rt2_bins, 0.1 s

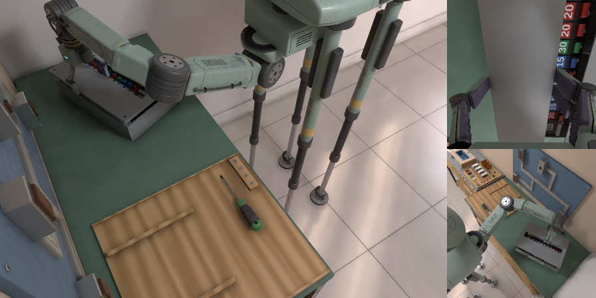R 686 -286 129, 1 0 -100, -94 -33 -1, 96. Base. Camera 792 680 923, -32 -51 -80, -84 54 -1

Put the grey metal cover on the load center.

0 128 126 126 128 128 129 77 128 128 128
